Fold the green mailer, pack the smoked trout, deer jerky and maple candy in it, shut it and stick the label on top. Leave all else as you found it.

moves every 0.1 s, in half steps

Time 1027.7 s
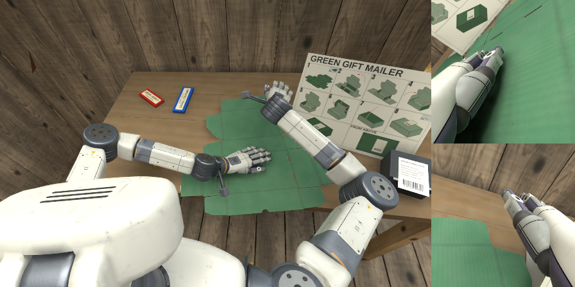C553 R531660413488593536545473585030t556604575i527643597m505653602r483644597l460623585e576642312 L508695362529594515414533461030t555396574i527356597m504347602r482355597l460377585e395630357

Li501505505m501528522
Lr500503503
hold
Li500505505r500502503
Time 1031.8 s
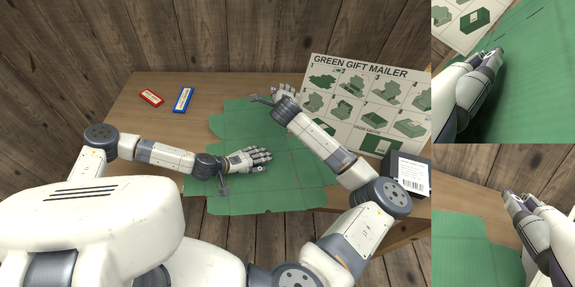C553 R536661410488593534543474586030t556604575i527643597m505653602r483644597l458623584e580641307 L509694362531594516414535463028t555396574i527357597m505350606r483355597l460377585e395631357

Rl499500500
Rl499500500 Lm497510508
Rl500500501 Lm497508507
Lm497507507
Rl500499501 Lm497507507
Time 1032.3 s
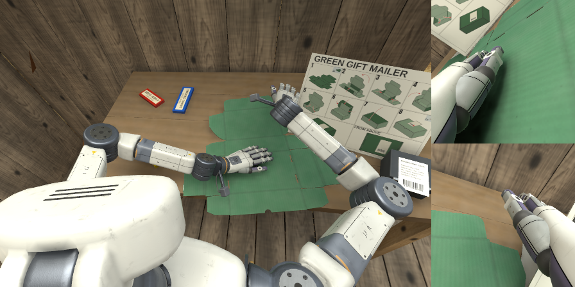C553 R536661410488593534543474586030t556604575i527643597m505653602r483644597l459624584e580641307 L509695362531594515414534463028t555396574i526357597m504349605r483355597l460377585e395630357

Rl500499500 Lm498507506
Rl500500499 Lm498507507
Rl500500499 Lm498506506
Rl500499501 Lm498506506
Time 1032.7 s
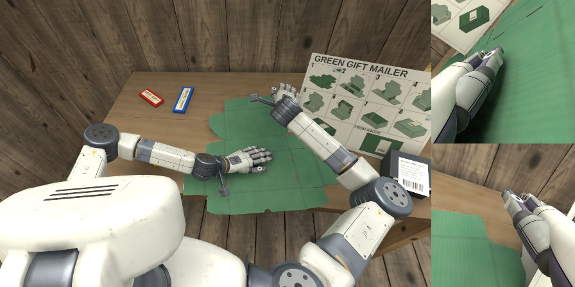C553 R537661410488593534544474586030t556604575i527643597m505653602r483644597l460623585e580641307 L509695362530594515414534463029t555396574i526357597m503348604r483355597l460377585e395630357

Rl500500501 Lm499506506
Lm499506505
hold
Lm500505505
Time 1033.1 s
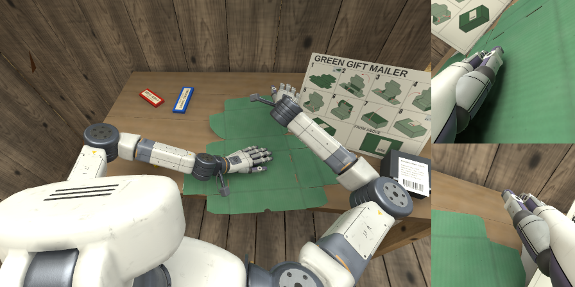C553 R536661410488593535544474586030t556604575i527643597m505653602r483644597l460623585e580641307 L509695362530594515414534462029t555396574i527357597m503348603r483355597l460377585e395630357

Rl500501499 Lm500506506
hold
Rl500500499 Lm500506506
Rl500499501
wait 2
Lm501505506
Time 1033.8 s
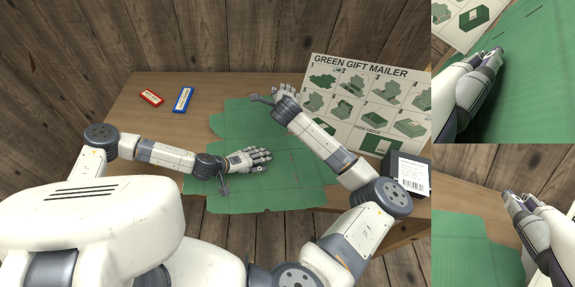C553 R536661410488593535544474586030t556604575i527643597m505653602r483644597l460623585e580641307 L509695362530594515414534462029t555396574i527357597m504348603r483355597l460377585e395630357

hold
Lm501505505
Lm500505505
hold
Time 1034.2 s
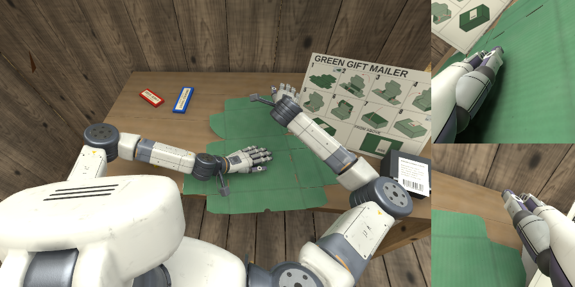C553 R536661410488593535544474586030t556604575i527643597m505653602r483644597l460623585e580641307 L509695362530594515414534462029t555396574i527357597m504347603r483355597l460377585e395630357

Lm500504505
hold
hold
Lm500504504
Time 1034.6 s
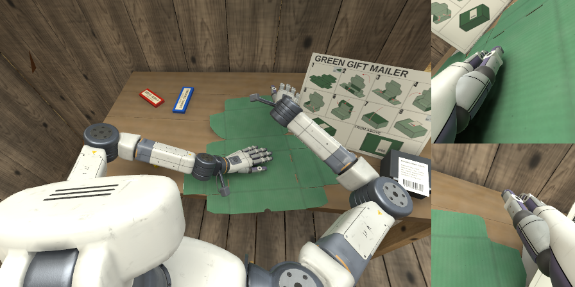C553 R536661410488593535544474586030t556604575i527643597m505653602r483644597l460623585e580641307 L508695362530594515414534462030t555396574i527356597m504347602r483355597l460377585e395630357

hold
hold
hold
hold
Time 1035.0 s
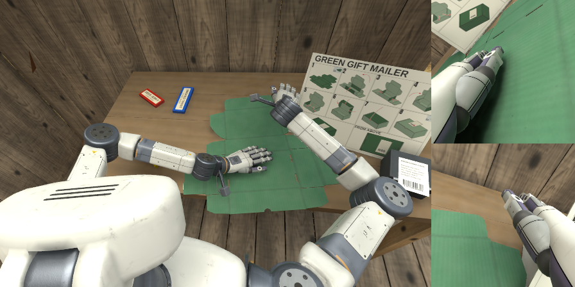C553 R536661410488593535544474586030t556604575i527643597m505653602r483644597l460623585e580641307 L509695362530594515414533462030t555396574i527356597m504347602r483355597l460377585e395630357

hold
hold
R484510507500504500500 L498512499497500505500
R468520510502506501500 L498520496496500507500
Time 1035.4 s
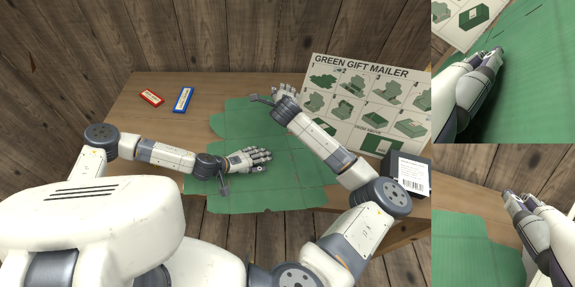C553 R536661411488593535545474585030t556604575i527643597m505653602r483644597l460623585e579641307 L509695362529594515413533462030t555396574i526356596m504346601r483355597l460377585e396630357

R465536499 L496526495495498508500i501500500
R476550485499502502500 L494530494492498509500m500507507
R485558474 L496534495493498512500i501502502r500503503
R489560472 L496538495492500514500r500504505
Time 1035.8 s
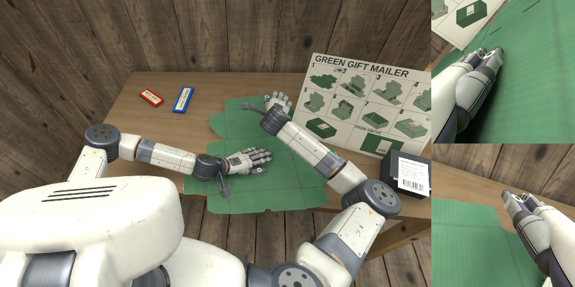C553 R530670408488593535547474584030t556604575i527643597m505653602r483644597l460623585e577646307 L508697361528595514413532461034t555396574i526352591m504342595r482351592l460376584e396631357

R489560472e507522478 L494544494490500515500i501504505m501512513r500505506l501501501
R493558474e508518479 L493548493488500516500t501500501i501507509m501513515r500505506
R502538482 L493548493488500519500t501501502i501509510m501514517l501502503
R508518491 L494546494488500519500t499501503i501509511m501516518r500509511l501502503
